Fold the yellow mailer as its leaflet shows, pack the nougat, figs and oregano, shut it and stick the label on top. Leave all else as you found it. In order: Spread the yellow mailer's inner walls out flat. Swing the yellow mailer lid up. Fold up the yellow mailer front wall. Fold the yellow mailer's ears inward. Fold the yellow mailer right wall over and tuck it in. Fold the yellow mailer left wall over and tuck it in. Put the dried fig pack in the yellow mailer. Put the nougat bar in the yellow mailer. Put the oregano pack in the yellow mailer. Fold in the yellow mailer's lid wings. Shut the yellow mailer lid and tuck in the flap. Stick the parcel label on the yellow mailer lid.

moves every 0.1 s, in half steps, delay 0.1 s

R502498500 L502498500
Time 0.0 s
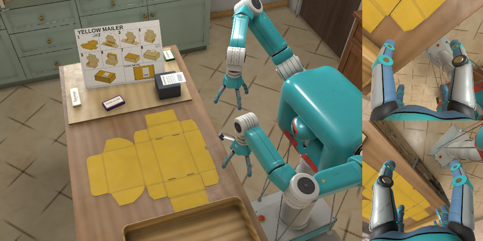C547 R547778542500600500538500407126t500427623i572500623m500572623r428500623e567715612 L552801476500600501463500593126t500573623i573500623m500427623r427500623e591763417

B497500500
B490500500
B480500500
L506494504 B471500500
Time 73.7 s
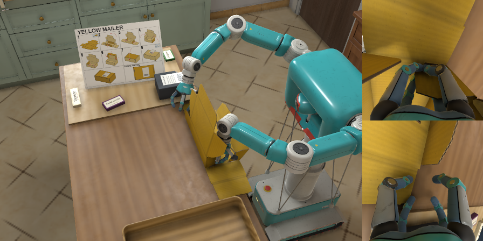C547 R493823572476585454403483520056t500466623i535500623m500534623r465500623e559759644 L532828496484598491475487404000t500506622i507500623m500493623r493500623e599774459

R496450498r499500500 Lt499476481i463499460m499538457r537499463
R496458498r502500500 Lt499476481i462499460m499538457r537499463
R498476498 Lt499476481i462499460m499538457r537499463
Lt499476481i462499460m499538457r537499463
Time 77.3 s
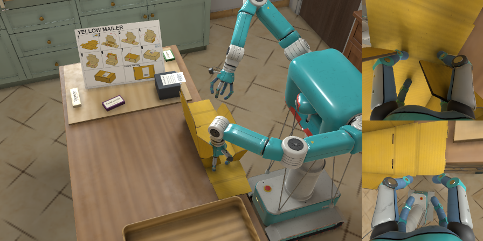C547 R539816585468588464541547578056t500466623i535500623m500534623r466500623e582735664 L530828497499600500476500403076t500545624i544500622m500456622r456500623e596777466

hold
Lt500499499r499500500
hold
R498498500 Li501500502r498500501
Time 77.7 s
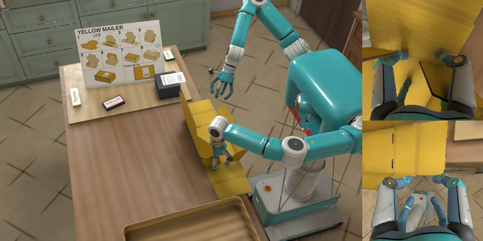C547 R539816585468588464541547578056t500466623i535500623m500534623r466500623e582735664 L530828497500600500476500403075t500544623i544500622m500456622r456500623e596777466

Lm500499502
R498498500 Lm500498502
hold
hold
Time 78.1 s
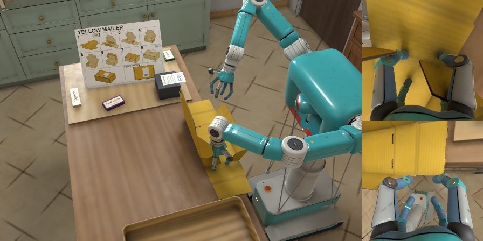C547 R539816586468588464541547578056t500466623i535500623m500534623r466500623e582735664 L530828497500600501476501403075t500544623i544500623m500456623r456500623e596777466

R502514494502502500500e487506493
R505528488e477514487
R503520490502502500500e483512491
Re496504498 Li502500501r497500501
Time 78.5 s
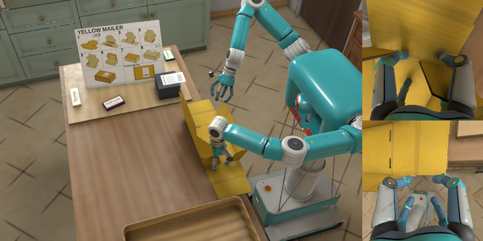C547 R540820584468588466542546578056t500466623i535500623m500534623r466500623e579737662 L530828497500600501476501403075t500544623i544500623m500456623r456500623e596777466

R500498500
R500498498 Lm500497500
R503498486e491504493
R506498472e483508485 Lr497500500
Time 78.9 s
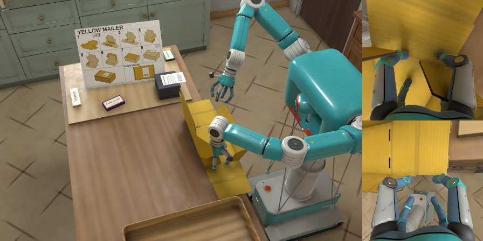C547 R540820582468588466542546578056t500466623i535500623m500534623r466500623e579737661 L530828497500600501476500403075t500544623i544500623m500456623r456500623e596777466

R508500465 Lm500496500
R502498466 Li502500500
R478492471505498488500 Lr496500500
R456484475508496475500 Li503500501
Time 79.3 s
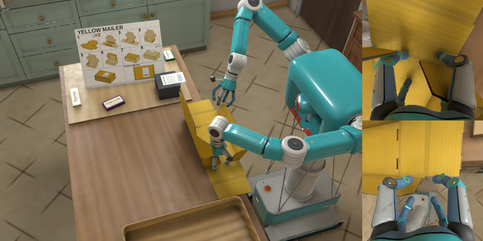C547 R539820575471590467543543579056t500466623i535500623m500534623r466500623e574737654 L530828497500600500476500403075t500544623i544500623m500456623r456500623e596777466

R450478471505496478500 Lt500501501
R454476469501498488500 Lr496500501
R459478463503500490500 Lm500496501
R467484452505500486500 Li503500501
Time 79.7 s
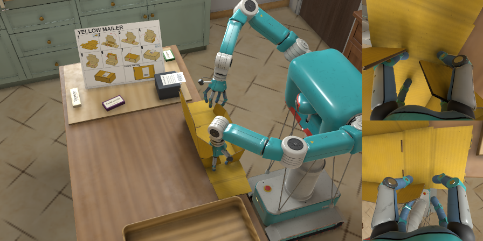C547 R530815568484594470547534582056t500466623i535500623m500534623r466500623e569740646 L530828497500600500476500403076t500545624i544500623m500456623r456500623e596777466

R474494448515498483500
R482502445527498480500 Lt500499500
R494510444531500478500r499500500 Lm500495501
R504518444526500476500r498500500
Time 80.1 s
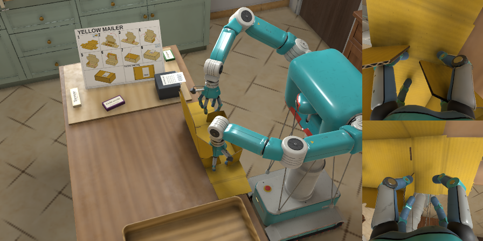C547 R527816557499599486549513586056t500466623i535500623m500534623r468500623e562744626 L530828497500600500476500403076t500545624i544500623m500456623r456500623e596777466

R513524449518500477500 Lr495500501
R521528455511500479500r497500500
R532528464505500488500 Li504500501
R538526473
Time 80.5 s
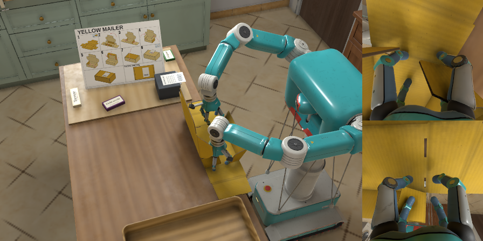C547 R532822547514599495550497587056t500466623i535500623m500534623r466500623e560751611 L530828497500600501476500403075t500545624i544500623m500456623r456500623e596777466

R525514486r498500500
R508504497
R500500500 Lm500494501
R498496502498500504500
